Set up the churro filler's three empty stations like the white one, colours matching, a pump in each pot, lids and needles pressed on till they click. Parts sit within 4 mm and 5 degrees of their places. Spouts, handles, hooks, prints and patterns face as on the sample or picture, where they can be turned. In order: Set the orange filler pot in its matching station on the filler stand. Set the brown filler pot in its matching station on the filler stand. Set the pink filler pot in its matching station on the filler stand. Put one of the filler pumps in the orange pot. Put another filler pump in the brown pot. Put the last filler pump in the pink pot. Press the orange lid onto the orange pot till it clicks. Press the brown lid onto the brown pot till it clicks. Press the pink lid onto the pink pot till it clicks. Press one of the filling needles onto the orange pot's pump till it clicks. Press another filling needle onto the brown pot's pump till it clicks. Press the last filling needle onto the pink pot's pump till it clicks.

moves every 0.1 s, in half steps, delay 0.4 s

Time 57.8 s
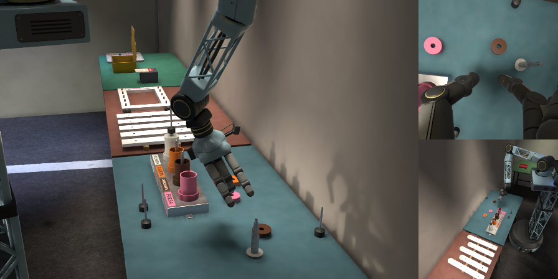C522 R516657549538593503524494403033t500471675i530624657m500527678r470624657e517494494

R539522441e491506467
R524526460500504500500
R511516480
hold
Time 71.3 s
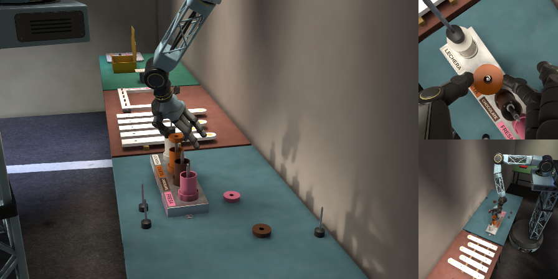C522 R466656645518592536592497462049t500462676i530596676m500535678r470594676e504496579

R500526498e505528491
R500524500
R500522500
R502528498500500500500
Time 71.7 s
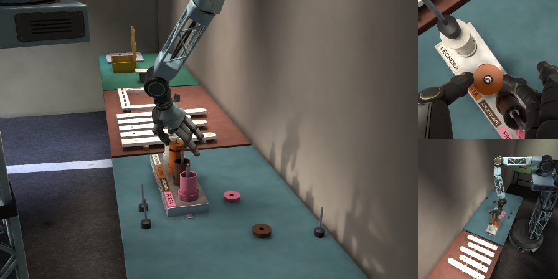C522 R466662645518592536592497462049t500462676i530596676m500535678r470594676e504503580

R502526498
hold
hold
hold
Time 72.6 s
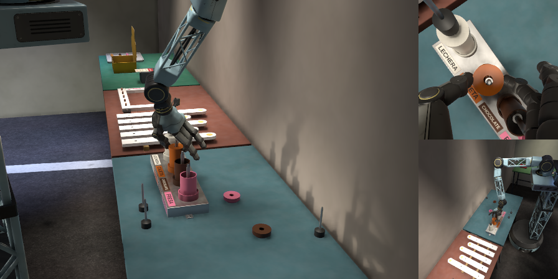C522 R466665646518591537592498462049t500463675i530596676m500535677r470594676e504506579

R500496498t500499500
R499482494t500496500i500502499m500504499r500502499e505488491
R497464484500502500500t500490501i500515492m500510500r500515492
R503442467500510500500t500487501i500520487m500513501r500520489
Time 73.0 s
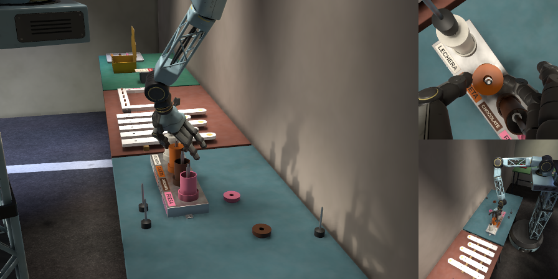C522 R466664645517591536592498462053t500460675i530596676m500537678r470594676e504505580

R514436449500520500500t500489501i500520487m500512501r500517490
R538454437500530502500i500513490r500514490e529464439
R559484428498536502500i500510492m500503500r500512491e533490426
R572508430498540502500i500506495e532514422
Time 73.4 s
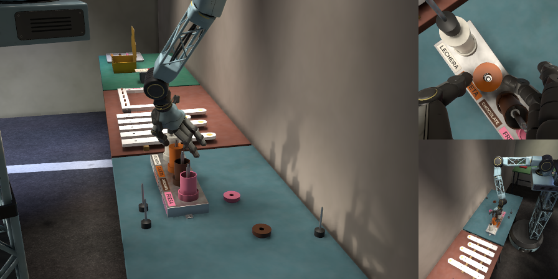C522 R466658642519591536591498459069t500452675i530608670m500545677r470606670e506500577

R571520438498542500500r500506495e526520435
R568528443500542500500i500502498e521532442
R568528444500542500500e517528445
R565530441498542500500e515530445
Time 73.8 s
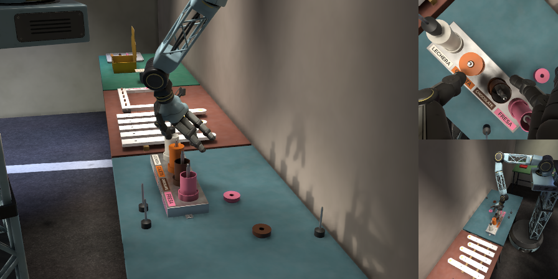C522 R475652630525592531581498442082t500446676i530621660m500552678r470621660e512496563

R565530441498542500500e514526447
R567530437498542500500e511528445
R564536429498540500500e511530442
R568532422500538500500e510524436
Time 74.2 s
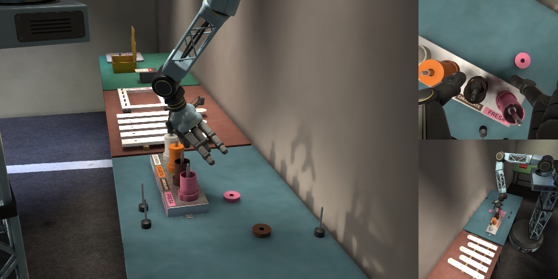C522 R491658616533592521557499418082t500446676i530624657m500552678r470624657e516502551

R570536416500534500500e509524430
R569538412500522500500e507520430
R567538410e505512430
R566536408e503508431
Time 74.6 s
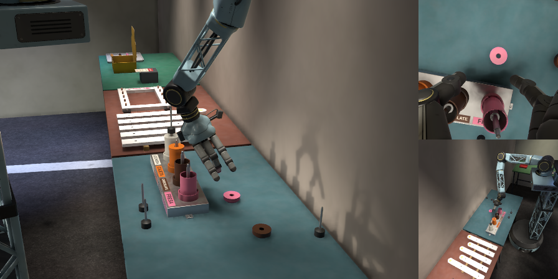C522 R504665602537592511532498405082t500446676i530624657m500552678r470625657e518507538

R564536405e501512429
R564538405e498514427
R562538405e496514428
R556534410e495512432
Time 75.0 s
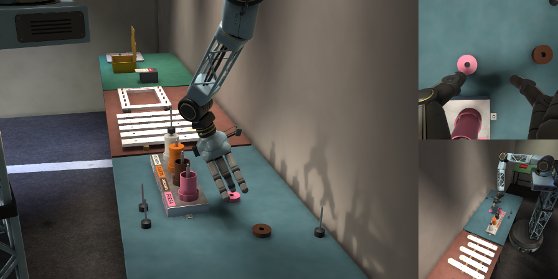C522 R517671586537592507522498403082t500446676i530624657m500552678r470625657e519510524

R549532415e494512438
R540524433e494508452
R529516455e495508470
R515508477
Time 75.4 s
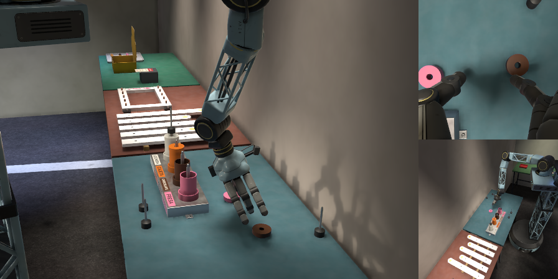C522 R530679566537593507522498403082t500446676i530624657m500552678r470625657e518513509

hold
R500500500
R500500500
R500502500t500502500m500498500
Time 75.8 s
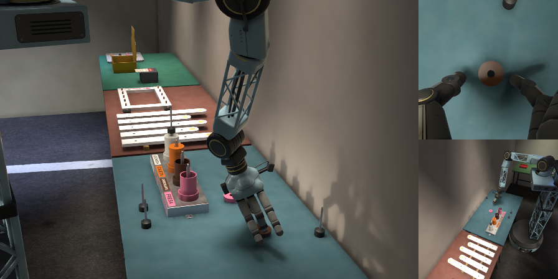C522 R537684553537593507523498403082t500446676i530624657m500552678r470625657e517514502

R502510500t500505500m500495500
R506518501498502498500
R506526501t500505500m500495500
R505528503t500505500m500495500
R502526502t500505500m500495500
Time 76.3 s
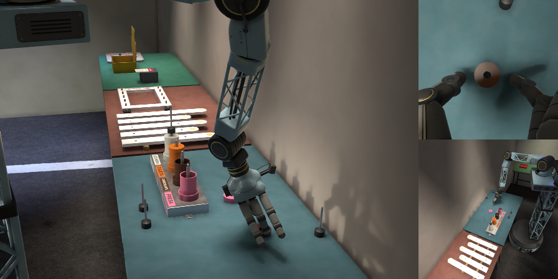C522 R537684553537592507522498403081t500447676i530624657m500551678r470625657e517515502

R502520500t500505500m500495500
Rt500505500m500495500
R500502500t500505500m500495500
Rt500505500m500495500
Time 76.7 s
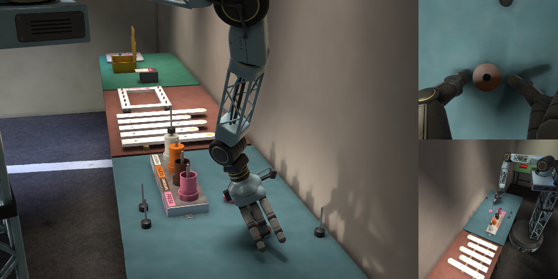C522 R539689553538592506522497402070t500452676i530624657m500545678r470625657e517520505

Rt500505500m500495500
Rt500505500m500495500
Rt500501500m500499500
R500498500t500510498i500497503m500485497r500497503
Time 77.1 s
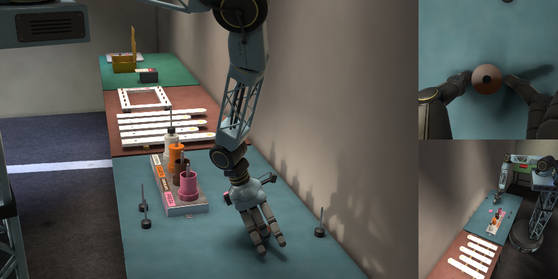C522 R538691553538592506522497402058t500458676i530624657m500539678r470625657e517521505

R500486500t500519495i500493506m500470491r500494505e501490492
R498470502t500527492i500493506m500460485r500493506e503476491
R486450514500496500500i500492506r500492506e506458499
R468440529500492500500t500527492i500492506m500460485r500492506e508450511
R451436546500480500500i500492506r500492506e509444517
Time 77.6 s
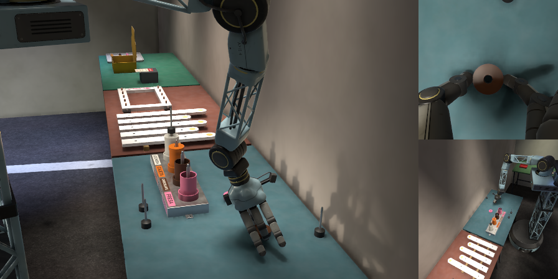C522 R538691554538592506522497402051t500461676i530622659m500536678r470622659e517521504

R438440557500470500500i500492505r500492505e508446523
R435446561500464500500i500492505r500492505e505456534
R435450561500462500500i500492505r500492505e504460538
R437458559500462500500i500492505r500492505e504468526
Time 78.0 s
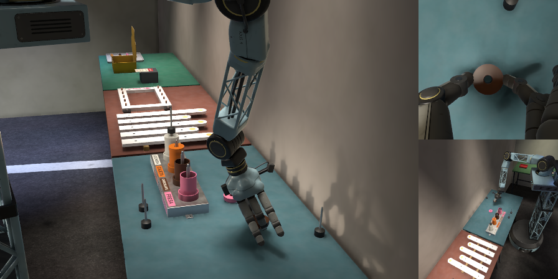C522 R533679559538592508528497404050t500462676i530612667m500535678r470613666e518511505

R438460557500462500500i500492504r500492504e501484504
R440460556500460502500i500495502r500493503e499488484
R444458556502460502500e499486484
R440462556502462502500i500496501r500496502e500492498
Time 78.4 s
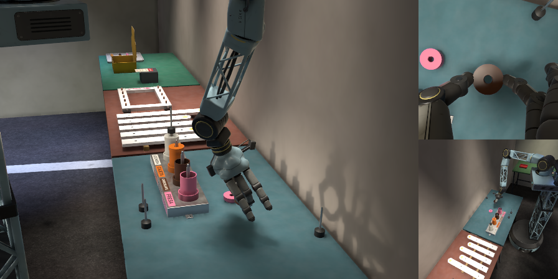C522 R520669571535592517552496415050t500462676i530603673m500535678r470603672e519502512

R439460559502462500500e501482516
R435456561500462500500e501472534
R431458564500462500500e502468548
R435458563500466500500e499468557
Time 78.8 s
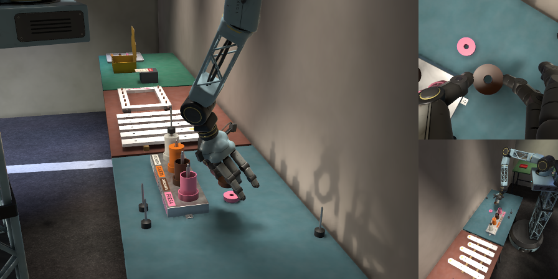C522 R509662582529592525571497430050t500462676i530598675m500535678r470597675e519500511

R440460558500472502500e497464559
R450468544500484502500e496474551
R467476532e496484539
R482490515e499496516
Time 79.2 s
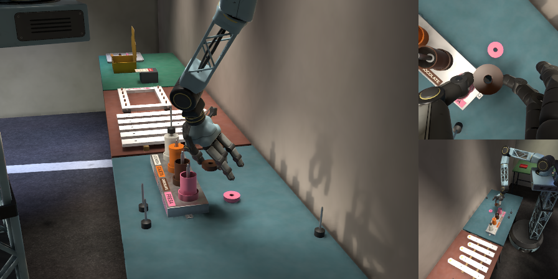C522 R495653595522592532587496451050t500462676i530594676m500535678r470594676e519494520

R495496505e500498502
Re500500500
hold
hold
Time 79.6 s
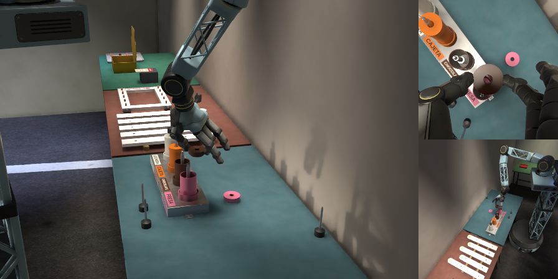C522 R486647603518592534592497460050t500462676i530594676m500535678r470594677e519490529

R490500514
R478500528e495496547
R465502544e490494579
R458502553e487502583
